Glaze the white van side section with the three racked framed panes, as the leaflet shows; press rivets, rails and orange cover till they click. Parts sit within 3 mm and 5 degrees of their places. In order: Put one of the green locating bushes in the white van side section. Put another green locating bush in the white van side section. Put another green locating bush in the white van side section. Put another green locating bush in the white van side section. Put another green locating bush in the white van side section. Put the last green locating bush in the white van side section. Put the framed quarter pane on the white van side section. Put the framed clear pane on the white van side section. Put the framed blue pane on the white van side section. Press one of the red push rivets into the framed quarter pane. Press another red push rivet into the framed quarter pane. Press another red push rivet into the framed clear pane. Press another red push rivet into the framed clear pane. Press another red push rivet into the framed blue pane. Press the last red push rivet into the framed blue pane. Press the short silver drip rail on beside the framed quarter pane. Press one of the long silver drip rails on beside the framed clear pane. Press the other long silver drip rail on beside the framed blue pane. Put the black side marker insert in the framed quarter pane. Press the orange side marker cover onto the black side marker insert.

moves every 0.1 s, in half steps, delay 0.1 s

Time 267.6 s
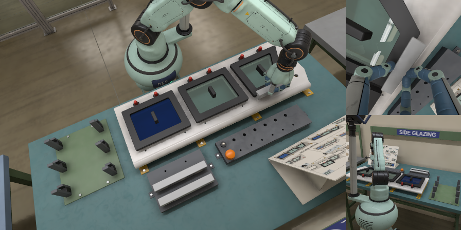C561 R585696380499600503541503409019t500473647i506511641m494511641e514596411

Rt500497499i503502500m497502500
Rt500493499i510505501m490505501
Rt500493500i517506504m483506504
Rt500496501i516503505m483503505
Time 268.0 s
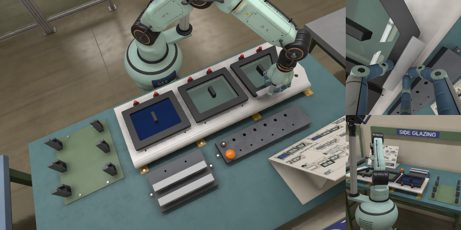C561 R585696379499600503541503409035t500467646i515515642m485515642e514596411

Rt500501501i511501504
Rt500503500i506499502
Rm497500501
hold
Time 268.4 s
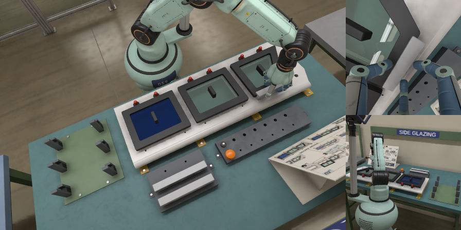C561 R585696379499600503541503409047t500468647i527516646m473516646e514596411

hold
R500494500
R500480500498500498500
R497474507496500499500
R492480518
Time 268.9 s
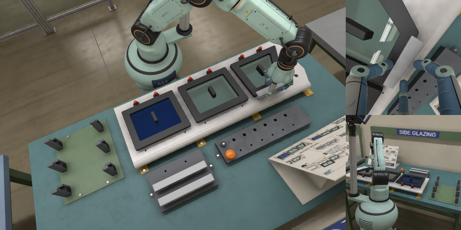C561 R585692380499600501541501409047t500468647i527516646m473516647e512594412

R491492523
R493510516
R497520507
R498522502500500500500
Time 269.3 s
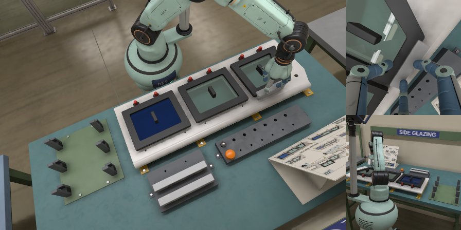C561 R583693383499600500541501409047t500468647i527515646m473516646e511593413

R500520502i501501500
R500526502i501501501
R500528502
R500526502
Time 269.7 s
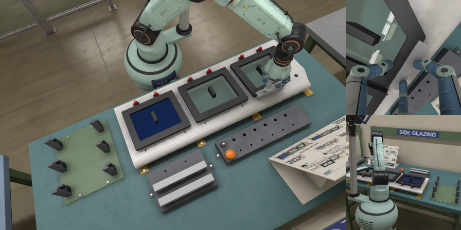C561 R583694383500600499541499409047t500468647i527515645m472515645e512593414

Ri502502502m500501502
Ri502502503m500501503
Ri502503503
R498518500t500496500i507505503m496504503
R498498498i508506503m495504503
R487482487i508507503m494504503
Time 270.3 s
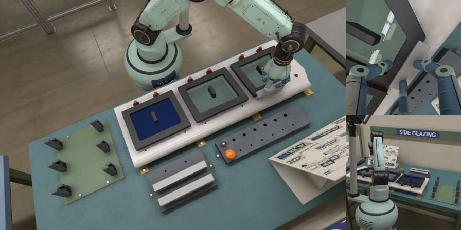C561 R583693383500600499541500409052t500465647i529517647m472517647e511592414

R463474461i507505502m494503502
R439480440i500500499m499500499
R427490430i497497498m501499498
R425498429
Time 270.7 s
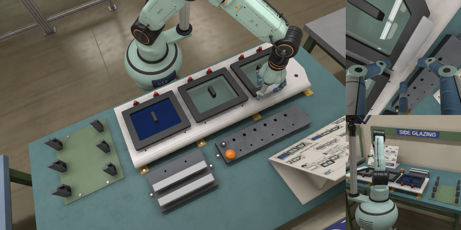C561 R572689372500600501541501409059t500464647i533520647m468519647e504589410

R425502429m501499499
R423502429
R425500429
R425502429
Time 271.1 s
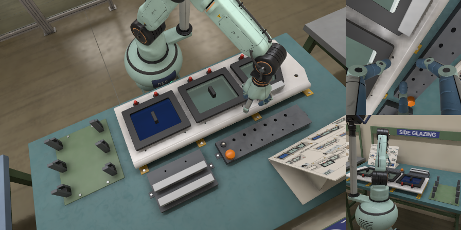C561 R555690357500600501541501409056t500464647i532518647m469518646e496587406

R427502428
R424500427
R424500427
R425502431
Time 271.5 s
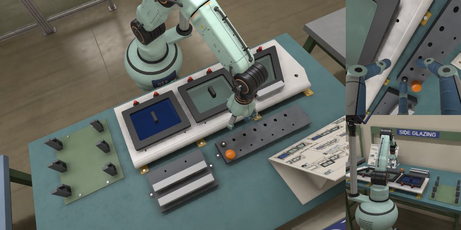C561 R539690341500600501541501409056t500464647i531518647m469518646e490587400

R425502429
R425502429
R422502427
R425500429
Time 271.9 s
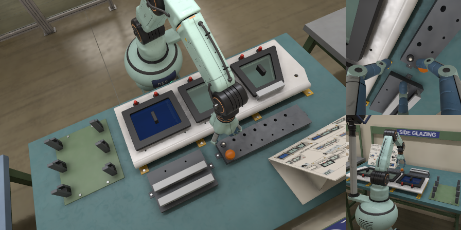C561 R523690326500600501541501409056t500464647i531518647m469518646e485590394

R425502429
R425502431
R422502427
R425500429
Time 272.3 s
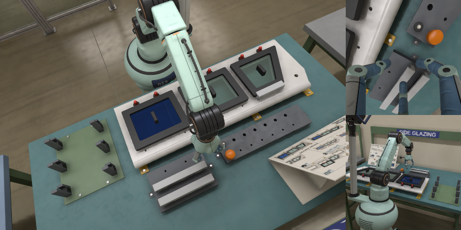C561 R506690310500600501541501409056t500464647i531518647m469518646e479595385

R425502429498500500500
R427506432
R435518437
R448530450
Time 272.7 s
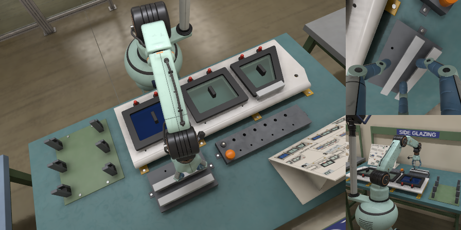C561 R491692296500600501541501409056t500464647i531518647m469518646e474603376

R471544472
R490548490
R498544498
R500534500
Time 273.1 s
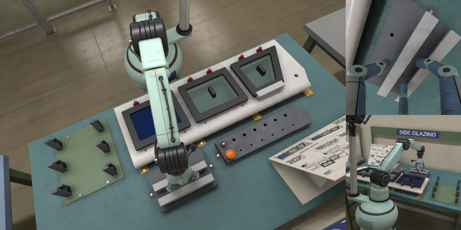C561 R487702292500600501541501409056t500464647i531518647m469518646e472609372

R500518500
R500506500
hold
hold
Rt500510500i492495500m508495500
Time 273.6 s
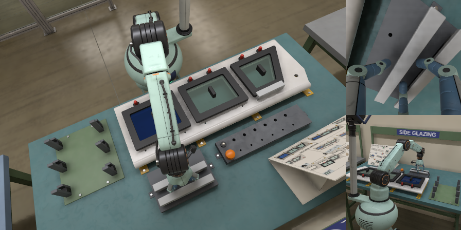C561 R486704292500600501541501409056t500464647i531518647m469518646e472610371

Rt500512500i490494500m510494500
Rt500512500i489494500m510494500
Rt500502500m507496500
Rt500511495i487492494m513493494
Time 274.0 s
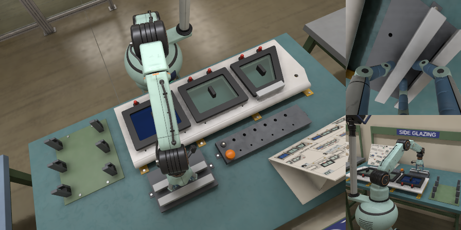C561 R486704292500600501541501409036t500473648i522513647m478513647e472610371

Rt500523488i476485484m525485484
Rt500532481i469480475m531480475
Ri476480480m523480481
Rt500535480i483479486m516479486
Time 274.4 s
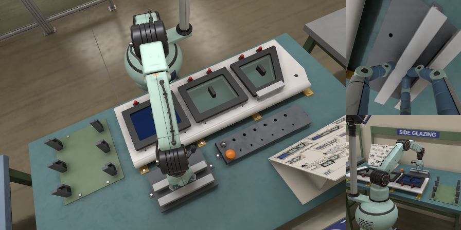C561 R486704292500600501541501409019t500475646i506512640m494512640e472610371

R500496500t500533482i488479488m512479488
R500482500i488478488m512478488
R500466500
R502446502t500533481i489477487m510477487
